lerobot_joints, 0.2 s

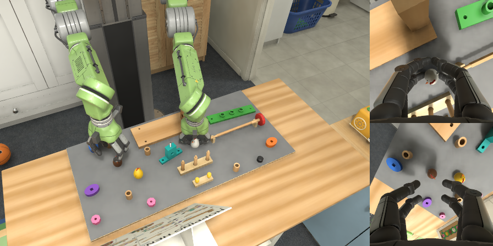R joints 2 -5 82 16 37 -114 -7, 542 -218 109, -1 -2 -100, 73 68 -2, 44, tips 18 -30 146, 18 30 146, -18 29 147, -18 -29 147. L joints -16 30 35 14 33 -115 -61, 553 84 34, -21 16 -96, 44 90 5, 0, tips 18 6 146, 18 -7 146, -18 -21 146, -18 22 147. Torso joints 767. Base. Camera 1131 -249 869, -59 30 -75, 43 90 2
{"right_j1.pos": 1.7, "right_j2.pos": -5.4, "right_j3.pos": 82.2, "right_j4.pos": 16.2, "right_j5.pos": 36.6, "right_j6.pos": -114.5, "right_j7.pos": -7.0, "right_grip.pos": 35, "right_thumb_x.pos": 18.4, "right_thumb_y.pos": -29.6, "right_thumb_z.pos": 146.4, "right_index_x.pos": 18.4, "right_index_y.pos": 30.0, "right_index_z.pos": 146.4, "right_middle_x.pos": -18.4, "right_middle_y.pos": 29.5, "right_middle_z.pos": 146.6, "right_ring_x.pos": -18.4, "right_ring_y.pos": -29.5, "right_ring_z.pos": 146.6, "left_j1.pos": -16.2, "left_j2.pos": 29.9, "left_j3.pos": 35.3, "left_j4.pos": 14.3, "left_j5.pos": 32.8, "left_j6.pos": -114.8, "left_j7.pos": -61.3, "left_grip.pos": 0, "left_thumb_x.pos": 18.4, "left_thumb_y.pos": 6.1, "left_thumb_z.pos": 145.6, "left_index_x.pos": 18.4, "left_index_y.pos": -6.9, "left_index_z.pos": 145.9, "left_middle_x.pos": -18.4, "left_middle_y.pos": -20.7, "left_middle_z.pos": 146.4, "left_ring_x.pos": -18.4, "left_ring_y.pos": 21.7, "left_ring_z.pos": 146.5, "t1.pos": 767.0, "forward.pos": 0.0, "left.pos": 0.0, "turn_left.pos": 0.0}

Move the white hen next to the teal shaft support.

{"right_j1.pos": 1.7, "right_j2.pos": -5.4, "right_j3.pos": 82.1, "right_j4.pos": 16.1, "right_j5.pos": 36.6, "right_j6.pos": -114.5, "right_j7.pos": -7.0, "right_grip.pos": 34, "right_thumb_x.pos": 18.4, "right_thumb_y.pos": -29.5, "right_thumb_z.pos": 146.4, "right_index_x.pos": 18.4, "right_index_y.pos": 30.0, "right_index_z.pos": 146.3, "right_middle_x.pos": -18.4, "right_middle_y.pos": 29.6, "right_middle_z.pos": 146.6, "right_ring_x.pos": -18.4, "right_ring_y.pos": -29.5, "right_ring_z.pos": 146.6, "left_j1.pos": -16.2, "left_j2.pos": 30.0, "left_j3.pos": 35.1, "left_j4.pos": 14.3, "left_j5.pos": 32.8, "left_j6.pos": -114.7, "left_j7.pos": -61.4, "left_grip.pos": 0, "left_thumb_x.pos": 18.4, "left_thumb_y.pos": 5.1, "left_thumb_z.pos": 144.6, "left_index_x.pos": 18.4, "left_index_y.pos": -3.7, "left_index_z.pos": 144.4, "left_middle_x.pos": -18.4, "left_middle_y.pos": -16.7, "left_middle_z.pos": 145.3, "left_ring_x.pos": -18.4, "left_ring_y.pos": 16.5, "left_ring_z.pos": 144.7, "t1.pos": 766.9, "forward.pos": 0.0, "left.pos": 0.0, "turn_left.pos": 0.0}
